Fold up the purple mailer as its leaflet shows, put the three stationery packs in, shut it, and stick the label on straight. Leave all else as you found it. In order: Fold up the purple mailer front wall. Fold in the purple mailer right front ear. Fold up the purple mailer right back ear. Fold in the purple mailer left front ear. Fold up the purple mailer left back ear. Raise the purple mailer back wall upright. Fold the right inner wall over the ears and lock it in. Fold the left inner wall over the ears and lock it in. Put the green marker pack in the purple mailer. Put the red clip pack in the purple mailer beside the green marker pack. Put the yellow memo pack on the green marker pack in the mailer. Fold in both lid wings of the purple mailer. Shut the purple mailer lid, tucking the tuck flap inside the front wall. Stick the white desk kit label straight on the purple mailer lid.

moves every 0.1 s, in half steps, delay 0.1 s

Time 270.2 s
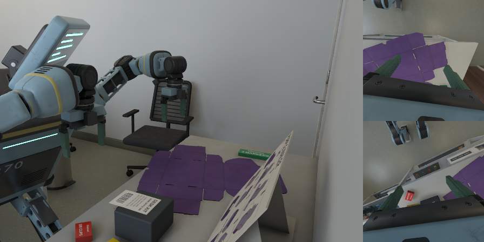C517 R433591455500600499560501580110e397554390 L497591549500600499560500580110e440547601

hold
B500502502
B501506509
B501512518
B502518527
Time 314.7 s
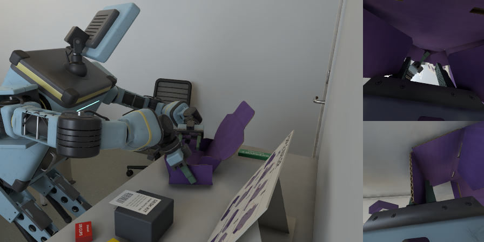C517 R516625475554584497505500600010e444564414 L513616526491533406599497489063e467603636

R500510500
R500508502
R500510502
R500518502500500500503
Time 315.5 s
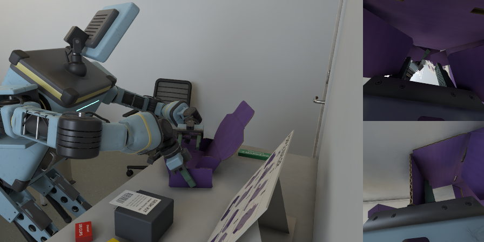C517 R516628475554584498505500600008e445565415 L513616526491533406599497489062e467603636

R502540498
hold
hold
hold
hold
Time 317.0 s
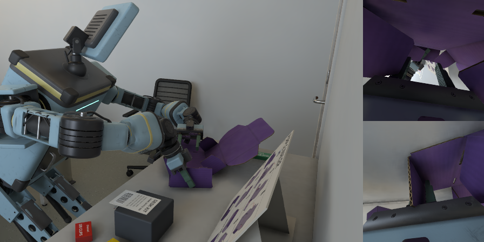C517 R516628476551586498505500600011e446565416 L512616526491533406599497489062e467603636

R505558490
hold
hold
R507558491
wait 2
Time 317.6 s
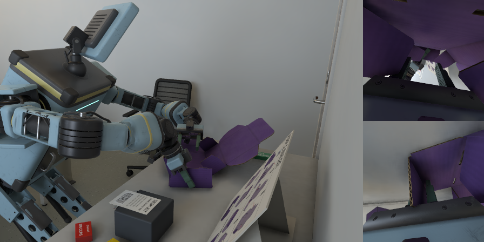C517 R516629476551586498505499600014e445565415 L512615526491533406599497489062e467603636

R505540492499498490500 L505502506
R505520494499496490500 L505496514
R504502496499494490500 L504492526
R504488498499492490487 L501490534
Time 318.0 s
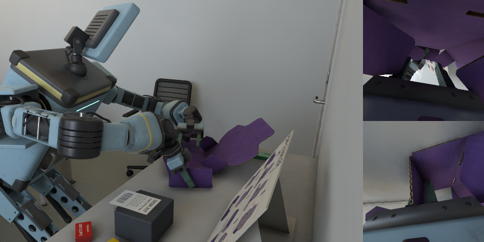C517 R515628476551586499502500600014e445564415 L513614529491533406599498489062e466602638

R504488500 L501490540e486484527
L500488542
R502498500 L500486542
R500498498498500496500 L499484540
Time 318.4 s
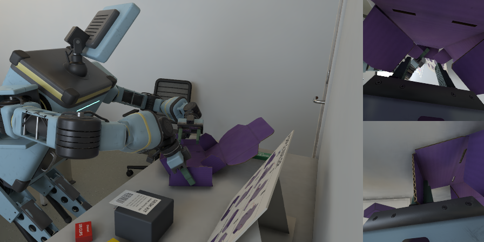C517 R516626476553585500499500600002e444564414 L513612538491533406599497489063e463599644

R495486492492504497500 L499482538
R487474483484506499500 L499482536
R483468483480508500500 L500488522
R481468486476508500500 L499498508
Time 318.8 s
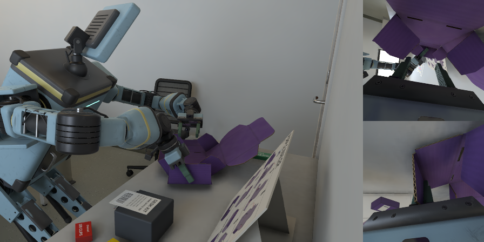C517 R513621473554584490503510599002e444560415 L513608545491533406599497489063e460597648

R481468488474508502500
R483466490472510502500
R480466494470510501500
R480470494476510502500
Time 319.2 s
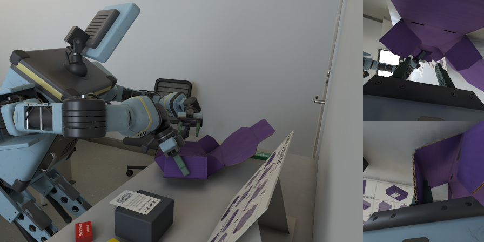C517 R509614471552580469510530595002e448553421 L513608546491533406599498489062e460597648

R487490487508508499500
R494510475541504495500e452518430
R497520470557502493500 L500500498
R496520474561500491500 L504498496500500500482
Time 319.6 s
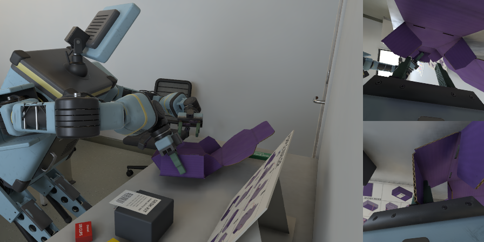C517 R507614467553584485513509599002e440555410 L513608545491533406599498489063e460597648

R498522476561500491500 L523488492502496500500
R498520478557500491500 L542480484506492501468
R499512486535502493500 L550474478506490503500e532480475
R500504496512502497534 L552474476506488503481
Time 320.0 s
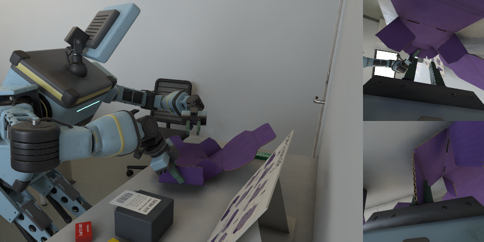C517 R506618462557580516513471595002e425566397 L520604542495535407600499494027e465595643

L566478480508486501500
R500494498 L576488476508486501487
R497468488 L585498473510486501500
R498438480 L587512473510484501500e541484443
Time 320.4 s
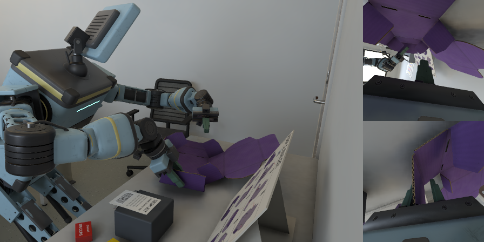C517 R506615462557580517513471595036e424565396 L536601537503541409600500504000e473592633

R498422478 L579536473510482501500
R497424484498498502500 L563556473510482501500
R501444510495496512500e519460518 L536544483
R506466543490496525500e556452545 L512518495502496500500
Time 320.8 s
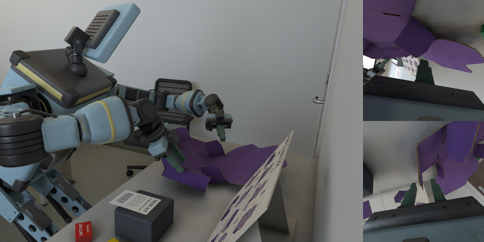C517 R506600460554582516513472595036e422557396 L549610532512547412599500514000e479592623

R509490579485494535500e592454578
R510508599480492540504e606464601
R511520607482494541500e602476615
R509530607485496537503e590488620
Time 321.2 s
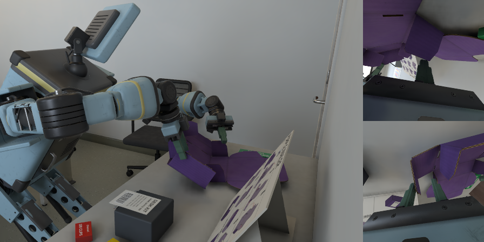C517 R508600479528596507514488598040e443549417 L549610532513547413599500515000e479592624

R507536603487496533500
R506536595489498529520
R504548571492498521500
R504556549497500512526
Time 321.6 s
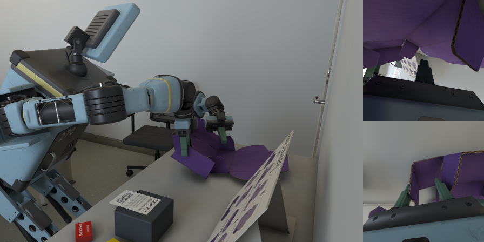C517 R510609499507600499513500599064e457552440 L549610532513547413599500515000e479592624

R503560532501500506500
R504560526502500504526
R506562527501500506500
R504560526501500506500
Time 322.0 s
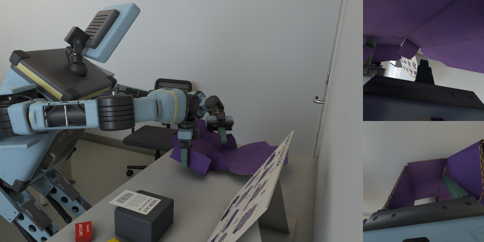C517 R510622505501600500514500599104e460560447 L549610532513547413599500515000e479592624

R503546516
R500530504
R500524500
R500522500
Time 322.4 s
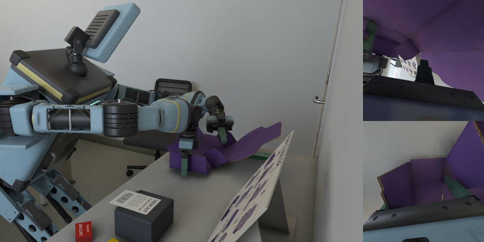C517 R511630507500600500514500599103e461564450 L549610532513547413599500515000e479592624

R500516500
hold
hold
hold
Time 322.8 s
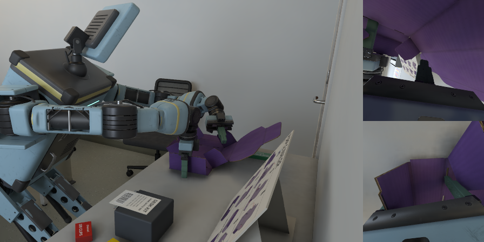C517 R511630507501600502514498599103e461565449 L549610532513547413599500515000e479592624

hold
L499462516504504500500
L497428536510508499515
L498436570516514497500
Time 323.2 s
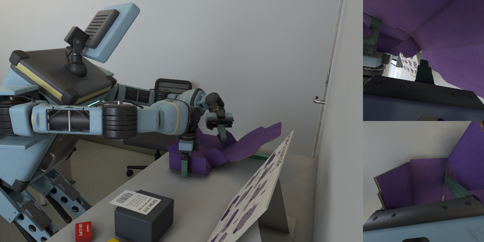C517 R511630507501600502514498599103e461565449 L549602536511550414599499512003e479587625

L498468598520518500524e498456524
L498482612522520500500e494458526
L496490612522522498519e496462518
L491504604526524498500e497470510
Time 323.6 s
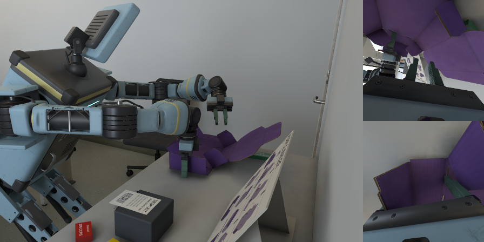C517 R511630507501600502514498599103e461565449 L548597558499563422600497497041e478579630

L484518593528526498526e499476506
L479530582530528499500e497480506
L478542572530526499510
L481566555526522498500
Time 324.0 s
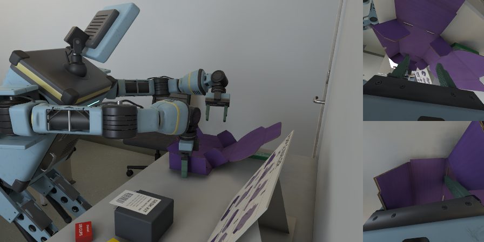C517 R511630507501600502514498599103e461565449 L543602576487578439597498477070e478574632

L485590533520518498500
L489606507512510499500
L493606491506504501500
L495576490502502500500e496526500
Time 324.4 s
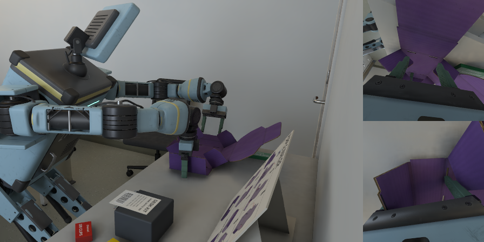C517 R511630507501600502514498599103e461565449 L540623580482584449595500468070e477582632

L500540496
L502522500
L502520500
L502512500
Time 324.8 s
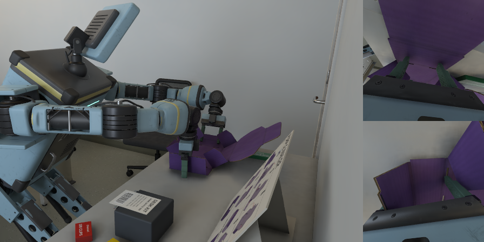C517 R511630507501600502514498599103e461565449 L540629579483584448595500468070e476584632

hold
hold
R500494500 L502514500
R500472500 L502516500
R502442500 L502518500
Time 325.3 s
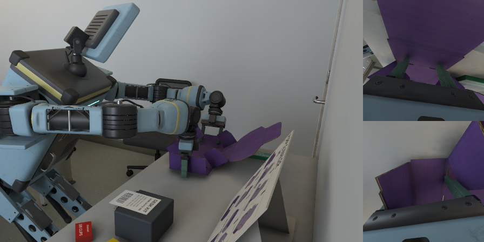C517 R511628507500600501514499599104e461564449 L540629579483584448595500468070e476584632

R502424500e496452502 L502518500502502502500e501506494
R502414498 Le503502494
R502412500
R504412500 L500518500
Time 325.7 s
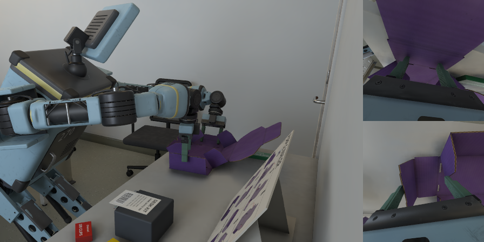C517 R510609507501600500514500599104e460553450 L540629579482584448594500467070e476584632

R504420500
R502450500
L498518498
L491518485502496502500
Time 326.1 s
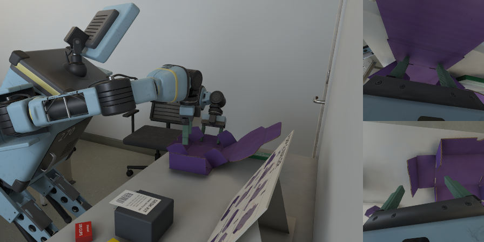C517 R510598507500600500514500599104e459548451 L540629579482584448594499467070e476584632

L480518470502494502500
R502502500 L466518453502494502500
L459518442502492502500
L457518442502492502500
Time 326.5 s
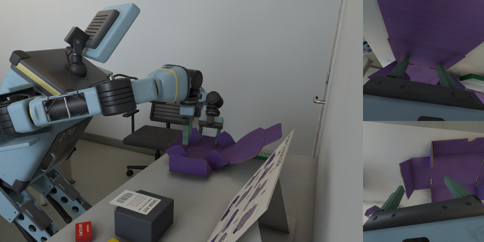C517 R510598507500600500514500599104e459548451 L535629571486584448596499473070e474585636

L457520442500492502500
L457520440500490502500
L457520438502490502500
L457520440502492502500e498504500
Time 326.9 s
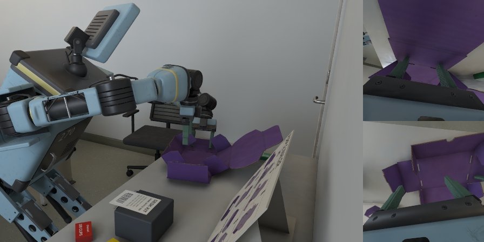C517 R510598507500600500514500599104e459548451 L527629560489584447598499480070e472586637

L459520442500492502500
L462520451500492502500
L468520457
L478520472500498502500
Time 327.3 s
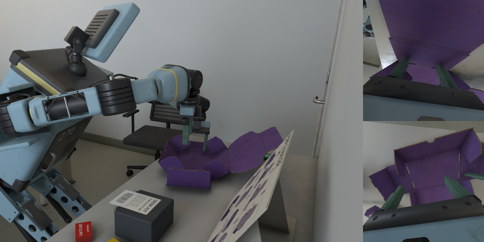C517 R510598507500600500514500599104e459548451 L520629550492584446599499485070e472586637

hold
L495520494502500502500
L494520495
hold
hold
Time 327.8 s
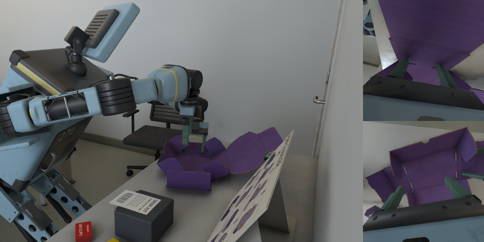C517 R511598507500600500514500599104e459548451 L519629549493584446599499486070e473587637

R502500500
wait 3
R489506507507534507495
R477510516513568511489
R470512518517582514500
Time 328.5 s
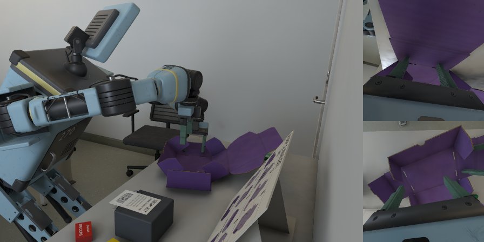C517 R508599509497600505538496593093e459549449 L519629549493584446599499486070e472587637

R470512518517584514495e491502465
R470512518517584514500e489500463
R470510518517584514495e487498461
R470512518517582514500e485500459
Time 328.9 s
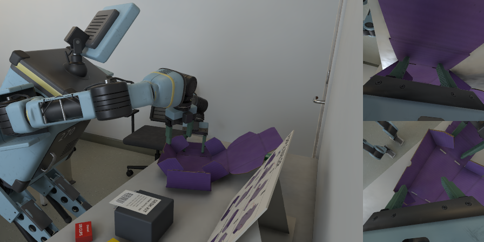C517 R501601513496598520585493552083e457549441 L519629549493584446599499486070e473587637

R470516518517580514494e485496463
R472536518517574514500
R476556518513564511500
R485572513509542509500
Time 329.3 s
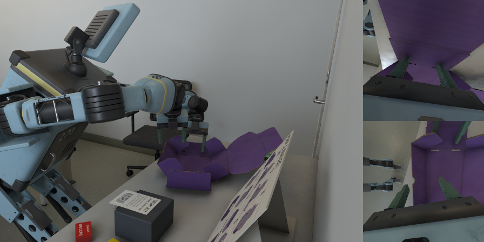C517 R495609517502595532600498499077e454550434 L519629549493584446599499486070e473587637

R493576507506522505500
R498576502
R502568500500502500483
R514542499
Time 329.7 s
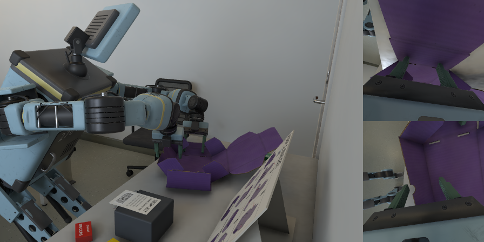C517 R494625518504594534599500489077e456558434 L519629549493584446599499486070e473587637

R526516496500500500466
R522502498
R514506497500500500477
R508502499
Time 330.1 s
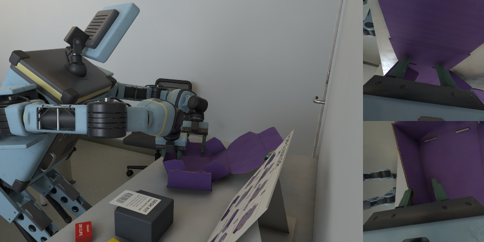C517 R498627518504594534599500489029e456560435 L519629549493584446599499486070e473587637

R506500499500500500471
hold
hold
hold
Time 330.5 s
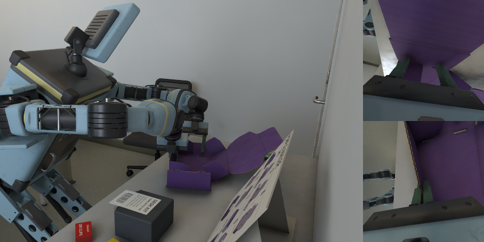C517 R498627517504594534599499489003e456560435 L519629549493584446599499486070e473587637

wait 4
R500504500 L496498500
R500506500 L500474504500500502481
L509442515494496501500
L520422526490492499465e492470519
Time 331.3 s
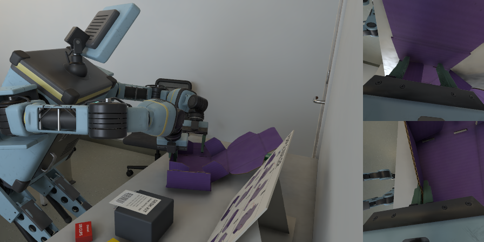C517 R498627517504594534599499489003e456560435 L519625549492583445599500486059e472585638

L528422524486490499500e492472517
L535430513482488500474e495480512
L544444498478486500500
L552456484474484500483
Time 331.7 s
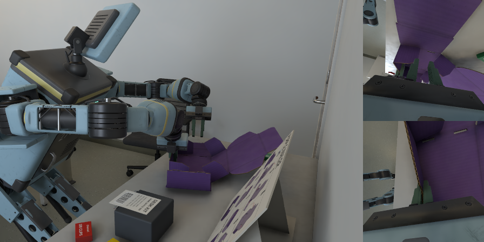C517 R498627517504594534599499489003e456560435 L526609553497577436600499494012e471581640

L559464473472482500500
L565474465470480499500
L574490456470480499500
L581510449470480499500
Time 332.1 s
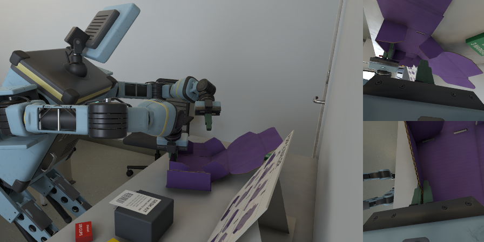C517 R498627518504594534599499489003e456560435 L539602547507561421600499508000e475585635

L579538449474484498500
L566556456482488498500e519536443
L538542473
L513516491
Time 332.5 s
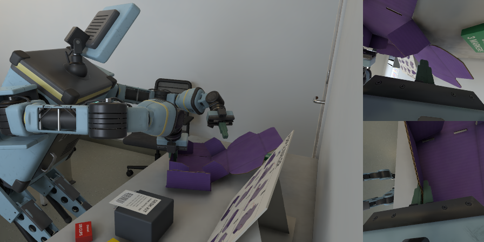C517 R498627518504594534599500489003e456560435 L554610537516548414598501518000e479591623

hold
hold
hold
L491512491
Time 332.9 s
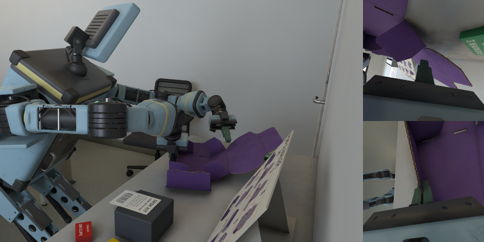C517 R498627518504594534599499489003e456560435 L554611537516548414598500519000e479591623

L479522484500502500500
L473518488498504500500
L468506495494508499500
L460496499492512503500
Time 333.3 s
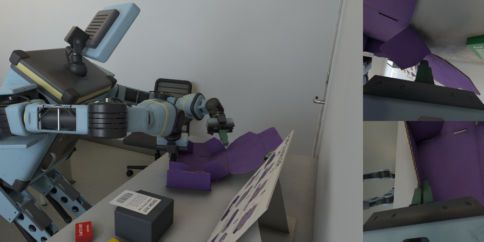C517 R498627518504594534599499489003e456560435 L550614535515547413599500517000e477594625

L452494500489516509500
L448498500491514513500
L448502500493510515510
L450502500493508513500e486506523
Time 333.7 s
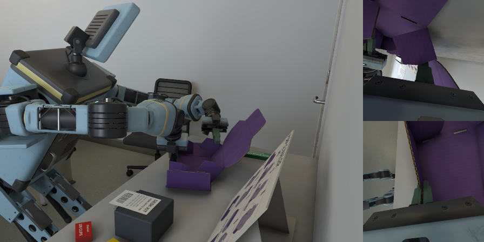C517 R498627518504594534599499489003e456560435 L540612535504541409599507508000e474597629

L452502500493508511525
L454502500495510510500
L456502502495510506540
L462504503494510501540
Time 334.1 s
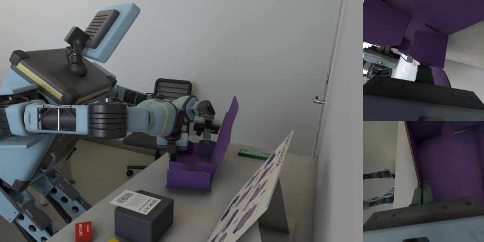C517 R498627518504594534599499489003e456560435 L530612535496536407599515501006e471599633

L466510503496510498540
L470516501496508496528
L472522502496508496526
L482526500499508494500
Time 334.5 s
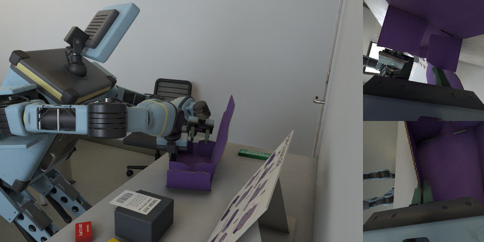C517 R498627518505594534599499489003e456560435 L522611536491532406599511495061e468601636

L492530499501506494500
L498530496501506494500
L498532496501506494500
L501532494503504494500e501506494
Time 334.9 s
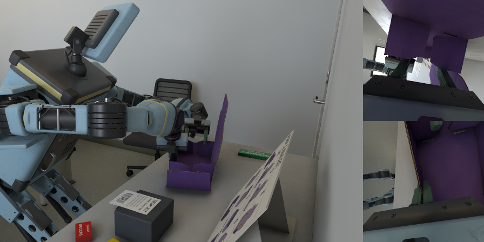C517 R498627518505594534599499489003e456560435 L520612535490532406599502490066e467603637

L503534494502502496497e503504494
L506530497
hold
hold
